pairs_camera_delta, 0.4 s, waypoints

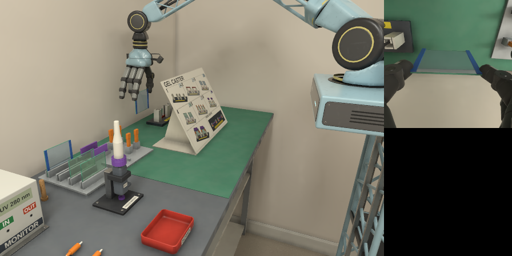R -217 -159 1223, -3 94 34, -40 30 -87, 95, tips 0 -62 176, 30 95 176, 0 56 178, -30 95 176. Base. Camera 468, 3 -94 -34

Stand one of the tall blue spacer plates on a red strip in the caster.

position x=+59 y=-47 z=+137 rotation rx=+0.0 ry=-0.4 rz=-0.2 grip=-15 thumb thumb_x=+0 thumb_y=+9 thumb_z=+0 index index_x=+0 index_y=+0 index_z=+0 middle middle_x=+0 middle_y=-14 middle_z=-1 ring ring_x=+0 ring_y=+0 ring_z=+0 | base forward=+0 left=+0 turn_left=+0.0
